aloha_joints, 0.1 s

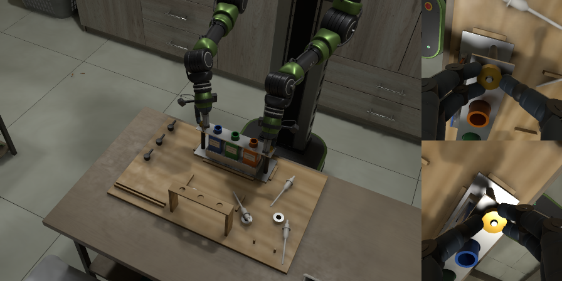R joints -6 16 74 23 -60 139, 606 -131 157, -4 -3 -100, -76 -65 5, 15, tips 0 -17 144, 12 14 146, -12 17 146. L joints -14 16 74 -16 -55 -153, 608 117 156, -5 -1 -100, 99 15 -5, 15, tips 0 16 144, 12 -19 146, -12 -13 145. Torso joints 835. Base. Camera 1626 399 1298, -61 -30 -73, -45 89 1
[-0.236, 0.271, 1.290, -0.279, -0.967, -2.668, 0.12, 0.000, 0.016, 0.144, 0.012, -0.019, 0.146, -0.012, -0.013, 0.145, -0.111, 0.275, 1.287, 0.404, -1.042, 2.428, 0.12, 0.000, -0.017, 0.144, 0.012, 0.014, 0.146, -0.012, 0.017, 0.146, 0.835, 0.000, 0.000, 0.000]

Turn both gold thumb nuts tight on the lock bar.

[-0.231, 0.268, 1.298, -0.273, -0.969, -2.683, 0.00, 0.000, -0.006, 0.134, 0.012, 0.008, 0.133, -0.012, 0.001, 0.139, -0.132, 0.257, 1.316, 0.278, -0.980, 2.669, 0.01, 0.000, 0.006, 0.133, 0.012, -0.003, 0.138, -0.012, -0.002, 0.138, 0.835, 0.000, 0.000, 0.001]
